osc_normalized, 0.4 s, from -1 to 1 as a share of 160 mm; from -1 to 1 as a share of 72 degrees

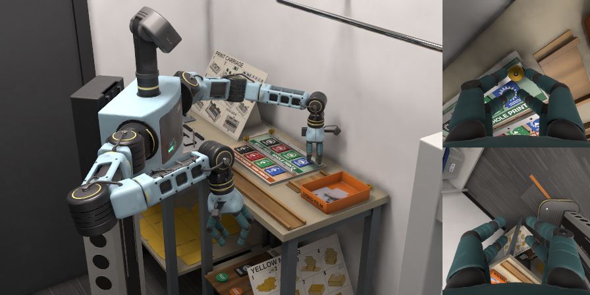R 364 -298 191, 17 0 -98, -98 0 -17, 30, tips 19 -23 131, 19 23 131, -19 23 131, -19 -23 131. L 492 485 29, 0 0 -100, 13 -99 0, 25, tips 20 20 131, 19 -21 131, -19 -9 128, -19 9 128. Base. Camera 636 -1456 1018, -22 87 -44, 97 24 -2

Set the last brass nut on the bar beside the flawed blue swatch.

[0.000, 0.000, 0.000, 0.000, 0.000, 0.000, 0.46, 0.000, 0.000, 0.000, 0.000, 0.000, 0.000, 0.000, 0.000, 0.000, 0.000, 0.000, 0.000, 0.047, -0.031, 0.184, 0.000, -0.023, 0.018, 0.41, -0.004, 0.007, 0.000, 0.000, 0.002, 0.000, 0.000, -0.049, 0.016, 0.000, 0.057, 0.016, 0.000, 0.000, 0.000]
